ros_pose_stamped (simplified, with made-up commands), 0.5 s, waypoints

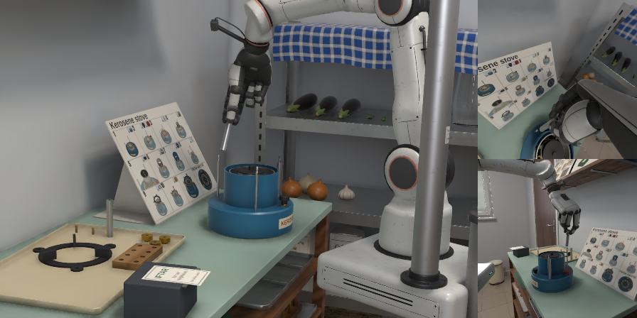R 640 -12 281, -1 32 -95, 67 -70 -25, 3, tips 21 53 176, 34 77 178, 8 77 178, -14 61 79, -31 60 72. Base. Camera -789 1433 607, 68 -70 -21, -72 -70 2
pose: {position: {x: 0.6396, y: -0.0117, z: 0.2814}, orientation: {x: -0.921, y: -0.354, z: -0.054, w: 0.154}}
gripper: {position: 0.0027}
thumb: {thumb_x: 0.0214, thumb_y: 0.0530, thumb_z: 0.1758}
index: {index_x: 0.0338, index_y: 0.0772, index_z: 0.1779}
middle: {middle_x: 0.0083, middle_y: 0.0768, middle_z: 0.1775}
ring: {ring_x: -0.0140, ring_y: 0.0610, ring_z: 0.0790}
little: {little_x: -0.0313, little_y: 0.0596, little_z: 0.0718}
base: {forward: 0.0000, left: 0.0000, turn_left: 0.000}

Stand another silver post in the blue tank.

pose: {position: {x: 0.6417, y: -0.0041, z: 0.2769}, orientation: {x: -0.921, y: -0.354, z: -0.057, w: 0.154}}
gripper: {position: 0.0000}
thumb: {thumb_x: 0.0235, thumb_y: 0.0729, thumb_z: 0.1688}
index: {index_x: 0.0312, index_y: 0.0666, index_z: 0.1739}
middle: {middle_x: 0.0079, middle_y: 0.0674, middle_z: 0.1731}
ring: {ring_x: -0.0142, ring_y: 0.0606, ring_z: 0.0790}
little: {little_x: -0.0307, little_y: 0.0595, little_z: 0.0717}
base: {forward: 0.0001, left: -0.0001, turn_left: 0.000}
